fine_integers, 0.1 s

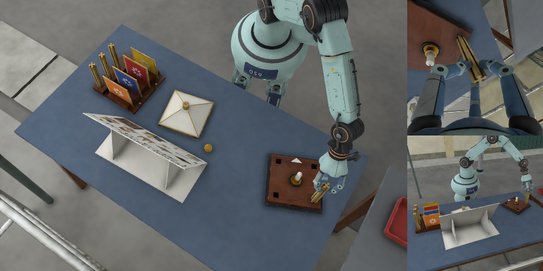R 545 332 181, 40 6 -92, 90 15 40, 19, tips 0 -18 146, 15 9 148, -15 9 148. Base. Camera 1073 67 1404, -43 -14 -89, -31 95 0
54549,33248,18078,18402,21602,4515,1896,0,-1760,14584,1524,854,14840,-1514,852,14828,0,0,0

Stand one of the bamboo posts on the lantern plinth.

54495,33261,17558,18399,21606,4513,424,0,-1400,14413,-250,440,14030,214,436,14022,-9,-16,0
